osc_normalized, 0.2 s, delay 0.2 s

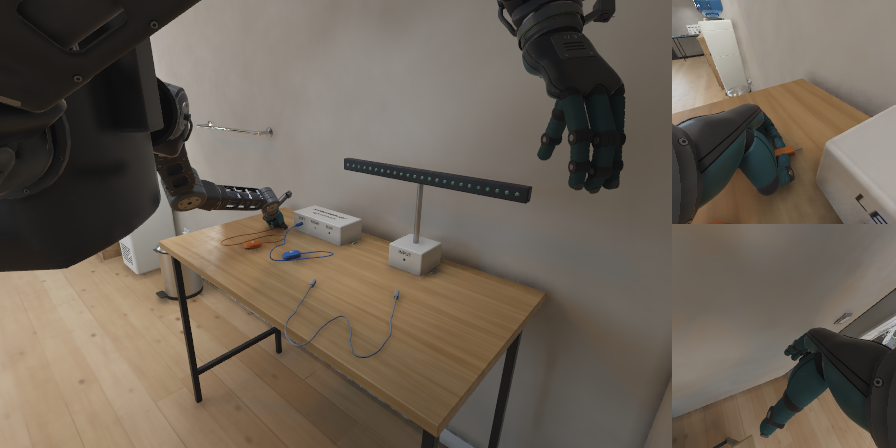R 619 -144 448, 8 6 -99, -13 -99 -7, 96, tips 15 -12 123, 21 106 124, 4 106 125, -13 107 122. L 241 894 -4, 43 23 -87, 48 -88 1, 0, tips 18 -35 105, 19 -57 107, 7 -43 72, -10 -41 64. Base. Camera 311 -525 523, 10 94 -34, 99 -10 0

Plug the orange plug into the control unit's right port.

[0.000, 0.000, 0.000, 0.000, 0.000, 0.000, -1.00, 0.000, 0.000, 0.000, 0.000, 0.000, 0.000, 0.000, 0.000, 0.000, 0.000, 0.000, 0.000, 0.000, 0.000, 0.000, 0.000, 0.000, 0.000, 1.00, 0.000, 0.000, 0.000, 0.000, -0.006, 0.003, 0.000, 0.000, -0.011, 0.000, 0.000, -0.008, 0.000, 0.000, 0.000]
